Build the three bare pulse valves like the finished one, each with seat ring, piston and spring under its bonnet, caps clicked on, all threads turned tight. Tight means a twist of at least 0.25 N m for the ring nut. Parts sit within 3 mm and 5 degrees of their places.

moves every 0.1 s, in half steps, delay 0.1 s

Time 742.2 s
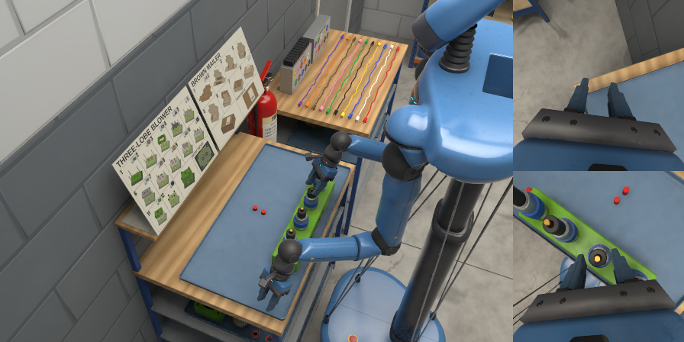C545 R548846571460591486466500594047e647817582 L500861457467591477443500582037e598818485

R494462579499518498500 L476510599502530496500
R495472594499522498500 L476512606504532495500
R492480601500522500500 L478512608503534493500
R493486595500520500500 L478512608503532493500
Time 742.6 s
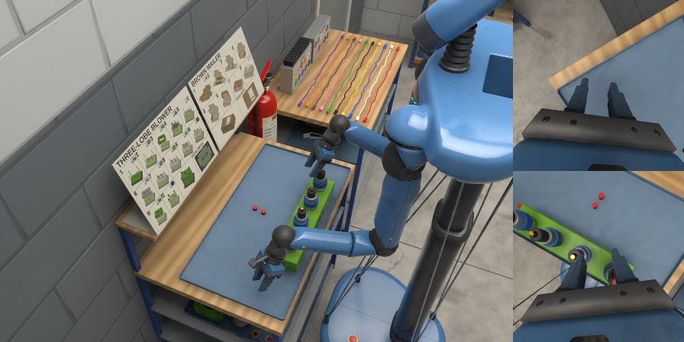C545 R547837592458591491482501598047e642818582 L494864482466593487467501594037e594818484

R495490584502518499500 L478512608504530495500
R497494566503516501500 L480512609503532493500
R497496548503512501500 L488512608503532493500
R498496533502508499500 L494512607503530493500
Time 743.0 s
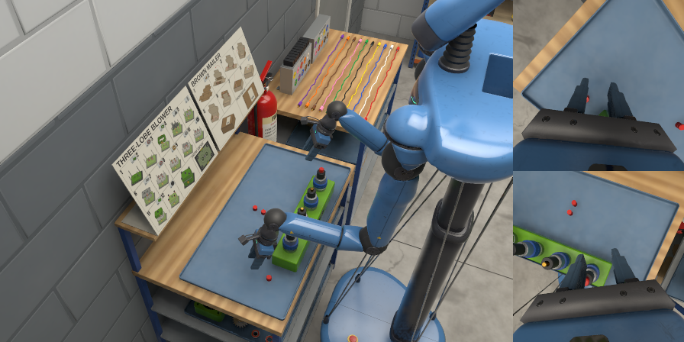C545 R546836606458591496493501600047e637818583 L490867504468595495487501599037e585817487

R498498518 L499514608503528493500
R500500507501502502500 L505514609501528494500
L509514608502528496500
R501498502500500500500 L515516606502528496500
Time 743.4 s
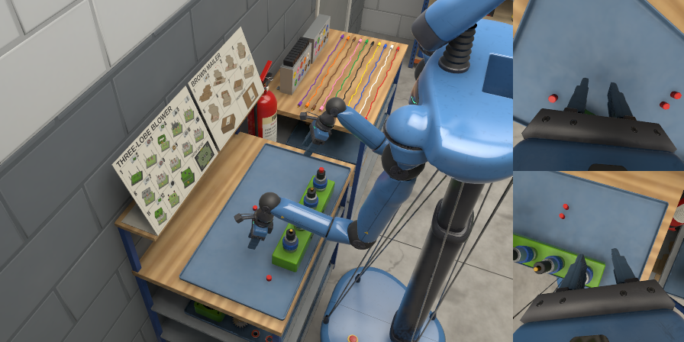C545 R545836610457590498496500600047e637818583 L491871531473596503512500599037e578816493

L523516606499526496500
R500500500 L527516605501526497500
L529516602501526497500
L529514594501524497500
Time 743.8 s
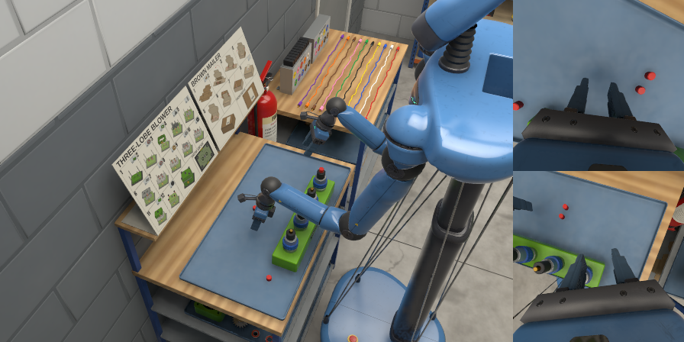C545 R545836610458591498496500600047e636818583 L495874552476597507529500596037e573813501

L525512585501520497500
L521510568502516499500
L514508549500512500500
L509504530500508500500
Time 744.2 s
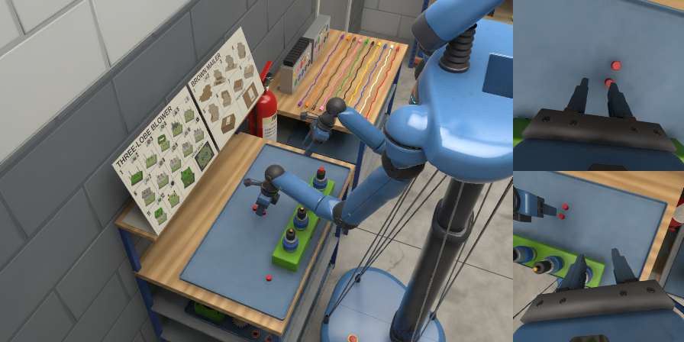C545 R545836610458591498496500600047e636818583 L500877569478597510543500590037e570811508

L505502518
L504502509
hold
L500498500
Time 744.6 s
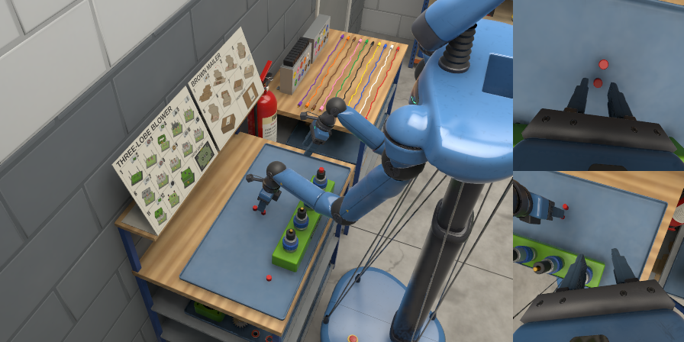C545 R545836610458591498496500600047e636818583 L501877573478597511545500589037e569810510

hold
hold
L499518498
L499538498
L500540500
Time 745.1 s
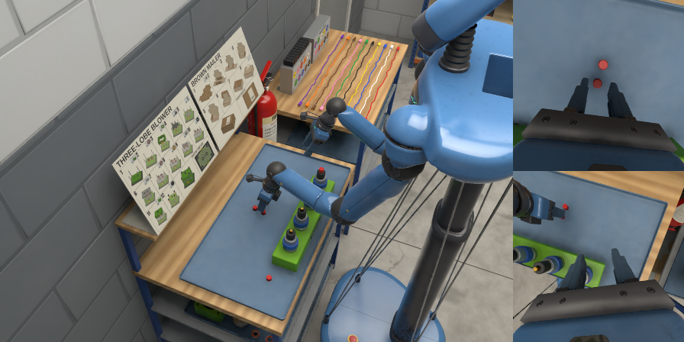C545 R545836610458591498496500600047e636818583 L501882573479597510545500589037e569810510

L500534500
L502524499
L502512499
L500504500
